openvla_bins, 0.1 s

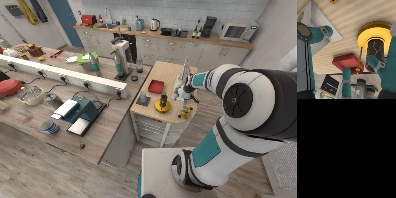R 260 -15 780, 4 33 94, -96 -25 13, 83, tips 0 -50 147, 111 -36 131, 29 40 147, -29 40 147, -113 -36 129. Base. Camera 777, 0 -65 -76

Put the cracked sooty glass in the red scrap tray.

113 119 126 137 128 126 135 128 128 128 128 128 128 128 128 128 128 128 128 128 128 128 128 128 128
